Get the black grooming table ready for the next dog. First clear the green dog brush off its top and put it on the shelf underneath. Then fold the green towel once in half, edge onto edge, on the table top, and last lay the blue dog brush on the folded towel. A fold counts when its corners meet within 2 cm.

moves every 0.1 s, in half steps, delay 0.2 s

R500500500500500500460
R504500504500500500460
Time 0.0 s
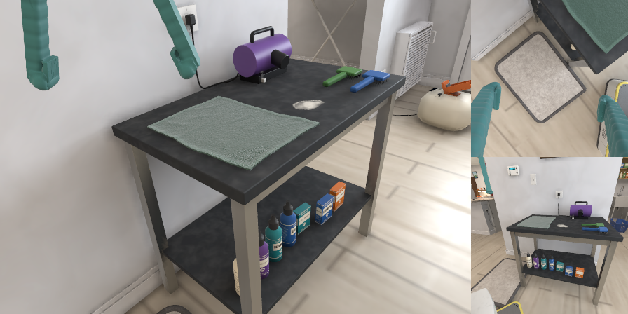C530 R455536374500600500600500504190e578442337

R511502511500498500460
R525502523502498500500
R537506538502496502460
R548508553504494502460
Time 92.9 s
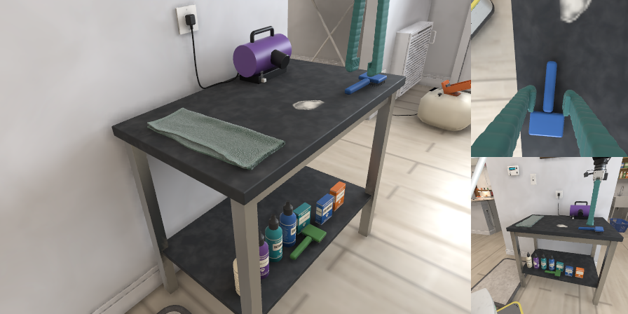C530 R602588529499600499438500579055e628452407

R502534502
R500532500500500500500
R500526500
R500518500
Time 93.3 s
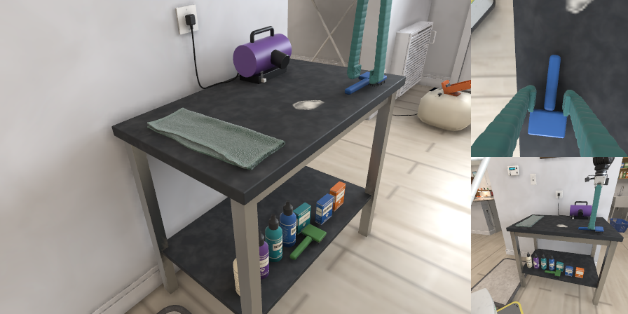C530 R604595530500600500437500578055e628453409

R498510500
R500504500
R500502500
hold
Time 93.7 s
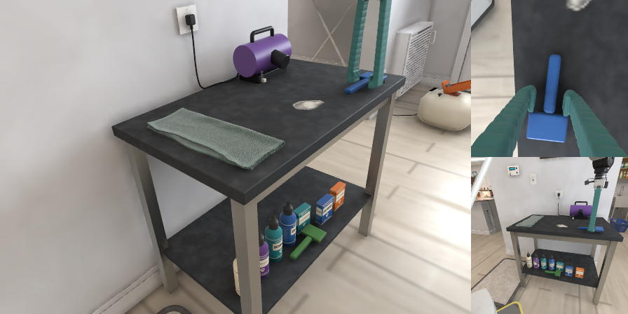C530 R604598530500600500437500578055e628454410

R500500500500500500460
R500500500500500500460
R500500500500500500460
R500498500500500500460
hold
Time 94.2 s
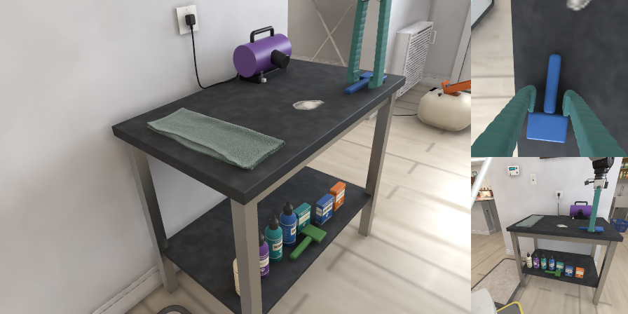C530 R604598530500600500437500578053e628454410

hold
hold
hold
hold
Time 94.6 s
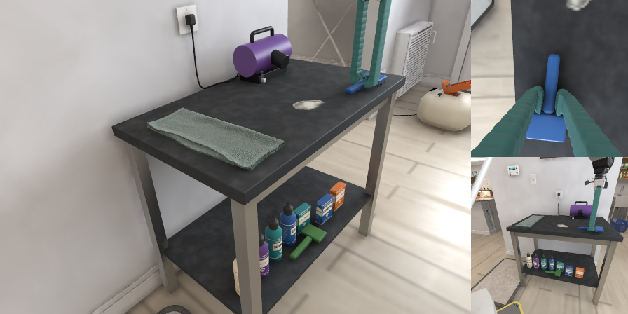C530 R604598530500600500437500578025e628454410

hold
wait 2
R500494500
R498488498
R491474493
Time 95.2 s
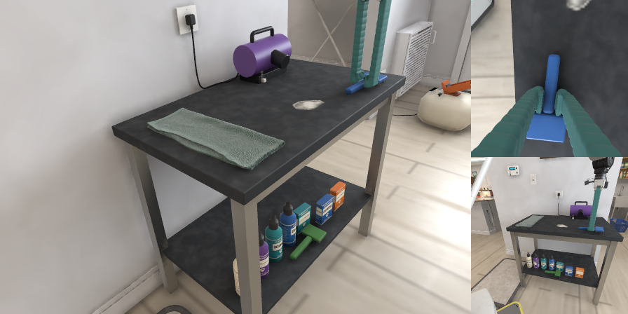C530 R604598530500600500437500578023e628454410

R480460486500504500500
R463448478500508500500
R448444470500512500500
R433446460500516500500
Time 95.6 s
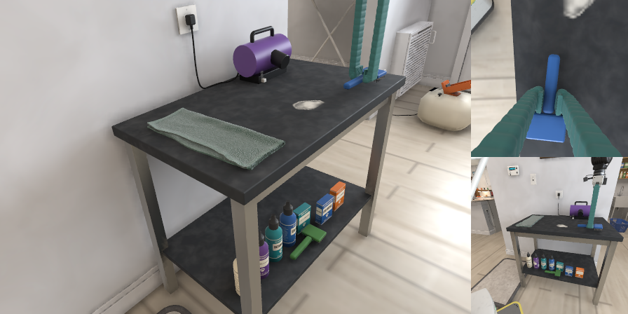C530 R601592528500600500439500579023e628453408

R424454454500522500500
R416470449498526500500
R413482448498530502500
R409492446498534502500
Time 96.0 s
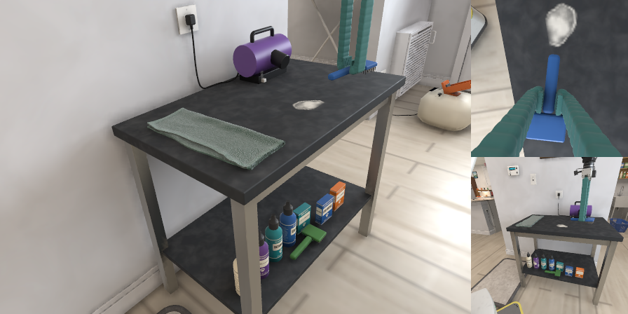C530 R587582520501600501450499587023e623449399

R409496444498534502500
R407498444498534502500
R407498444498536504500
R407498444498536504500
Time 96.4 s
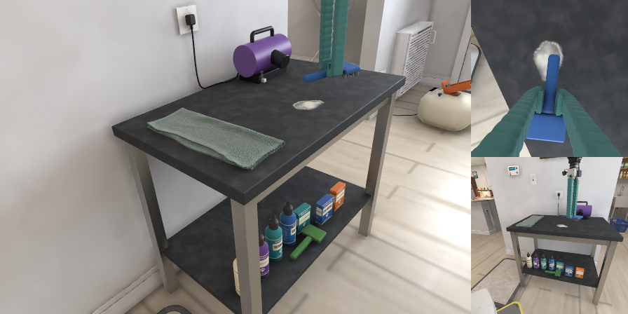C530 R567580508502600501473500596023e616446392

R407498444498536504500
R407498444498536502500
R407498444498534502500
R407498444498534502500
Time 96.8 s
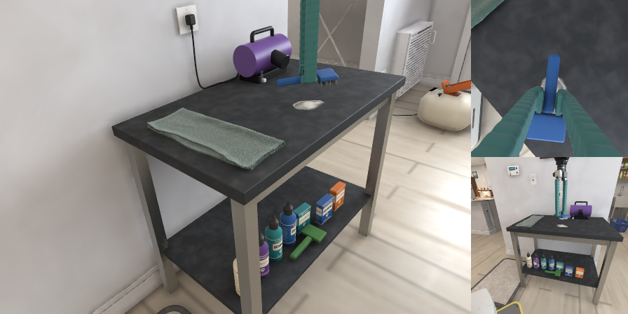C530 R547580496501600501499499600023e609445386

R407498446498536504500
R407500446498536504500
R407498444498536504500
R407498444498536502500
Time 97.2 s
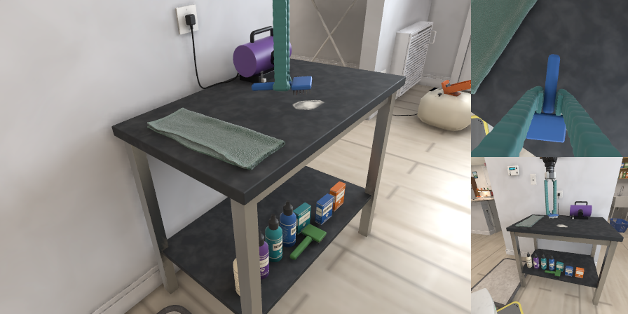C530 R527579484501600501525499597023e601445382

R409498444498534502500
R409504446498532502500
R409508446498530504500
R411522448498526504500
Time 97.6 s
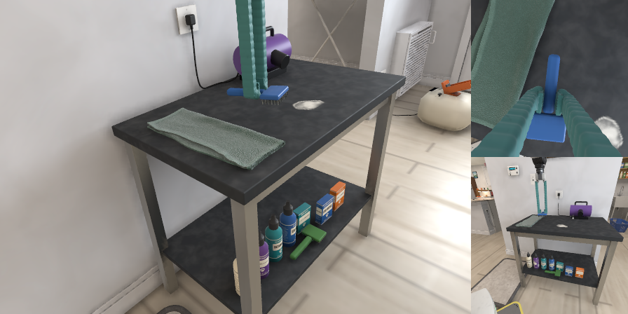C530 R507579472502600501549498587023e592447378

R416530449498520504500
R422538455498516502500
R431540460498512502500
R448542470498508502500
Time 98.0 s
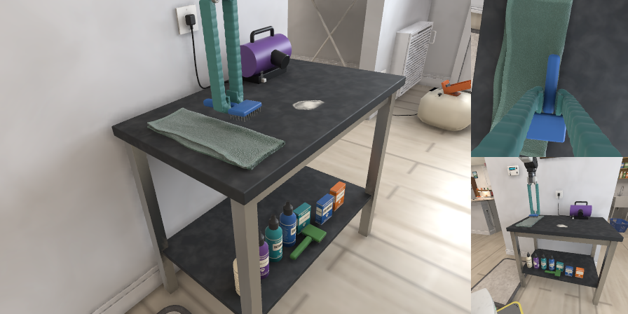C530 R491584462501600501563498578023e582450376

R467536480
R485530490498502504500
R495526495
R500518500
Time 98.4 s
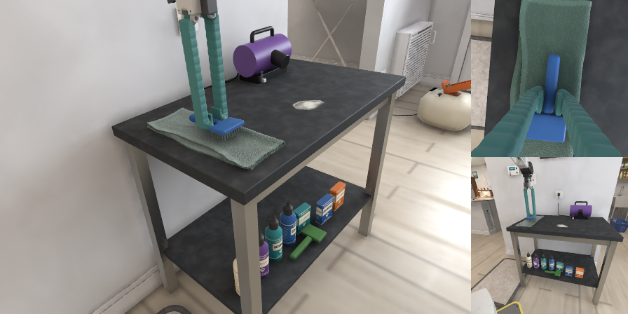C530 R479593455501600501568499573023e574453376

R500510500
hold
hold
R500502500500500500532
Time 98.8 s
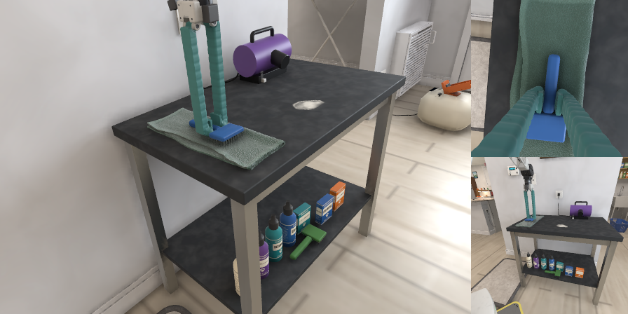C530 R479596455500600500568500573023e574453377

hold
hold
hold
hold
hold
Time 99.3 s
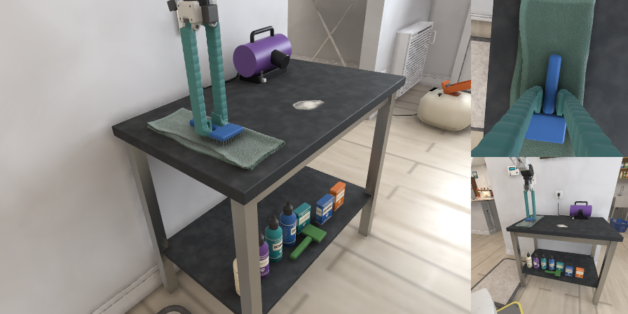C530 R478597455500600500568500573031e574454377

hold
hold
R500494500
R500488500
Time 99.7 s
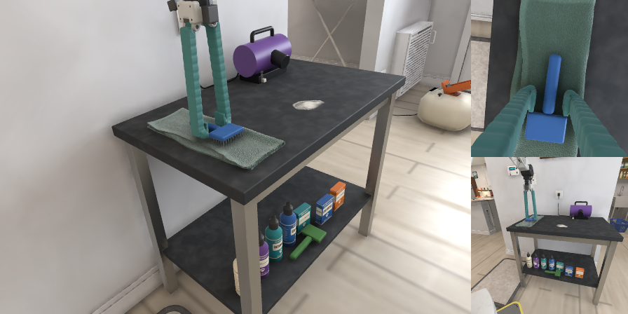C530 R478597455500600500568500573055e574454377

R502474498
R504458498
R507440493
R513426488
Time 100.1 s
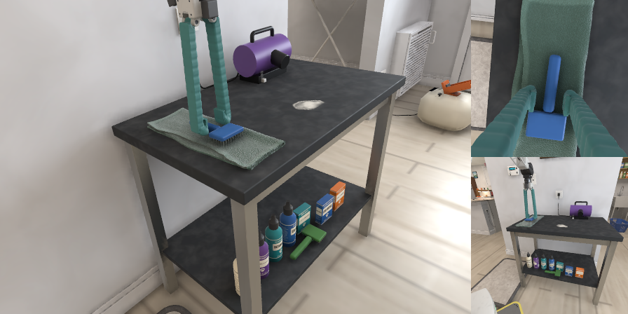C530 R479593454500600500568500573055e574453376

R520414482
R527408475
R529412472
R527418475
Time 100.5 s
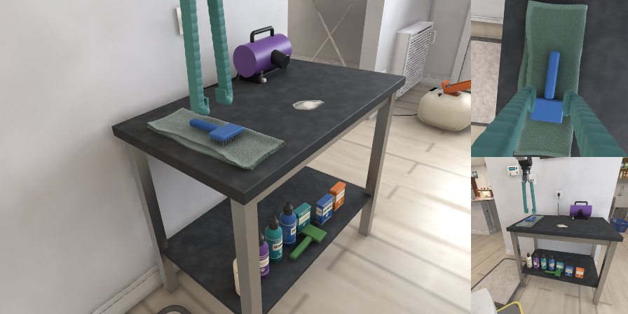C530 R482577452499600500568500573055e580449372

R522438479
R515458486
R507478493
R504490498
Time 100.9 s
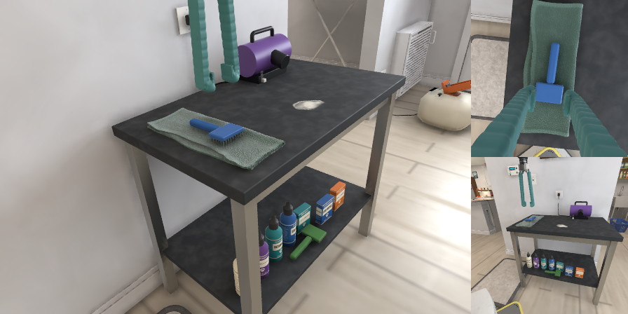C530 R487561447499600501568500573055e587444366

hold
hold
hold
hold
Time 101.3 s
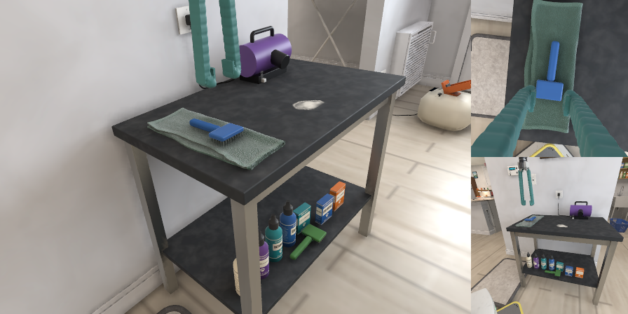C530 R488559446500600500568500573055e588444365

hold
hold
hold
hold
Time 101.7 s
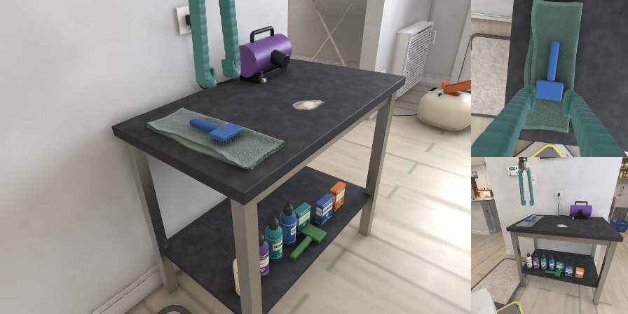C530 R488559446500600500568500573055e587444365

hold
hold
hold
hold
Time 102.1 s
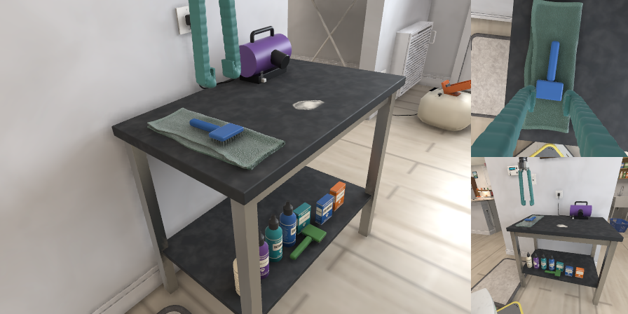C530 R488559446500600500568500573055e587444365

done
